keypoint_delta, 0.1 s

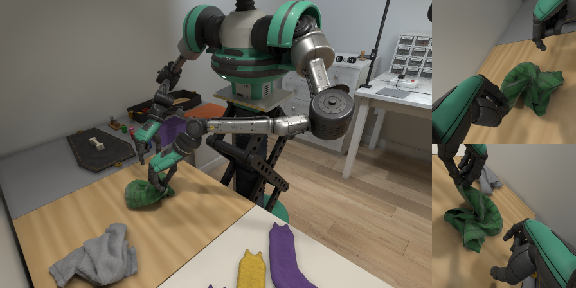R -266 491 775, -5 100 -7, -58 -8 -81, 37, tips 15 11 124, 15 83 125, 6 44 74, -10 40 66, -21 39 59. L -181 480 609, -8 100 -1, 99 8 11, 0, tips 14 -47 121, 17 -59 125, 3 -56 124, -12 -52 122, -28 -54 109. Base. Camera 1330, -2 50 87, 100 5 0

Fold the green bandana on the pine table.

R493483529494502496497495484t500498500i500501500m500500500r500500500l500500500 L499465501489499498489498498t506471482i503523490m501510495r500500500l500500500 B500500500
